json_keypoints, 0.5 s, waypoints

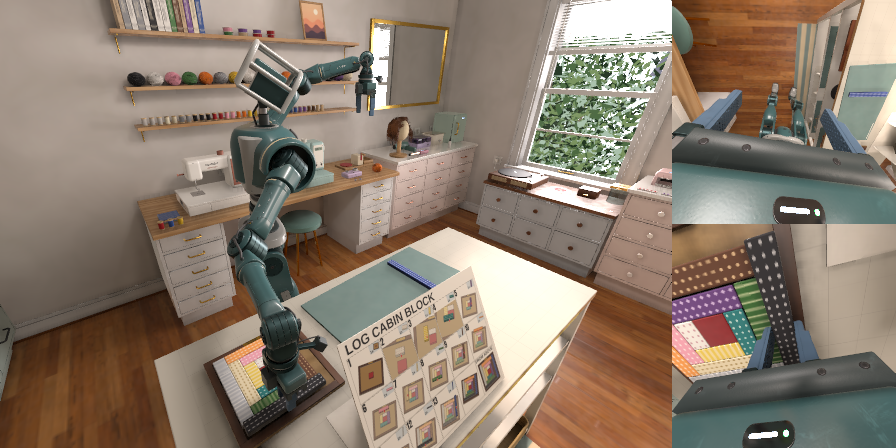R -133 -724 895, -1 1 -100, 23 -97 -1, 29. L 513 117 1385, 0 0 -100, 0 -100 0, 110. Base. Camera -212 -1173 1555, 37 81 -45, 91 -41 0
{"right": {"points": [-131.8, -724.8, 1015.3, -138.2, -700.1, 895.5, -127.0, -747.5, 895.1]}, "left": {"points": [512.9, 116.8, 1505.4, 513.1, 51.8, 1385.4, 513.0, 181.8, 1385.4]}, "base": [0.0, 0.0, 0.000]}

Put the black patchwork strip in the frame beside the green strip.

{"right": {"points": [-132.5, -722.1, 1006.9, -138.3, -700.5, 887.1, -128.4, -742.1, 886.7]}, "left": {"points": [512.9, 117.1, 1505.3, 513.0, 52.0, 1385.4, 513.0, 182.0, 1385.3]}, "base": [0.2, 0.0, 0.000]}
